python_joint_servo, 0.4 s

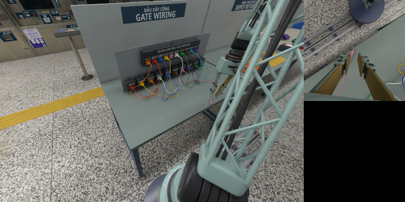R joints 58 29 113 3 48 160, 377 -523 95, -5 16 -99, 64 77 9, 25. Torso joints 18. Base. Head -29 44. Camera 51 170 630, 62 -35 -70, -48 -88 0
arm.servo_j([1.005, 0.510, 1.966, 0.052, 0.829, 2.786])
arm.gripper.move(0.025)
torso.move(0.018)
base.move(0.000, 0.000, 0.000)
head.move(-0.505, 0.776)

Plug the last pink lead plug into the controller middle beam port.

arm.servo_j([1.024, 0.506, 1.988, 0.073, 0.806, 2.860])
